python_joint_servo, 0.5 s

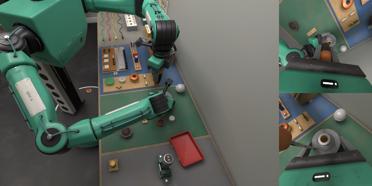R joints 68 36 -72 82 106 -63 -54, 674 -88 853, 1 70 -71, 100 -2 0, 98. L joints 95 -1 -80 65 90 -101 -130, 637 -103 1012, 0 1 -100, 28 96 1, 29. Torso joints 558. Base. Camera 709 -579 1497, -19 59 -78, 95 32 0
right.servo_j([1.182, 0.630, -1.250, 1.436, 1.851, -1.091, -0.937])
right.gripper.move(0.098)
left.servo_j([1.653, -0.019, -1.398, 1.135, 1.569, -1.764, -2.267])
left.gripper.move(0.029)
torso.move(0.558)
base.move(0.000, 0.000, 0.000)

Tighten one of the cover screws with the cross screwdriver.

right.servo_j([1.179, 0.628, -1.250, 1.432, 1.851, -1.091, -0.942])
right.gripper.move(0.088)
left.servo_j([1.648, -0.023, -1.390, 1.133, 1.557, -1.772, -1.139])
left.gripper.move(0.000)
torso.move(0.560)
